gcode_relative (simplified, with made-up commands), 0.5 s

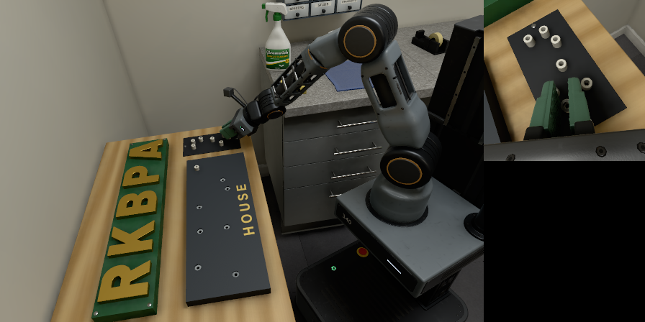R 352 -446 898, 60 -53 -60, -67 -75 0, 13. Base. Camera 654 380 1523, -29 -70 -65, -89 45 -9

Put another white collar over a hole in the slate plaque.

G91 G1 X29.0 Y62.1 Z30.0 A-0.1 B0.1 C8.0 S0.0
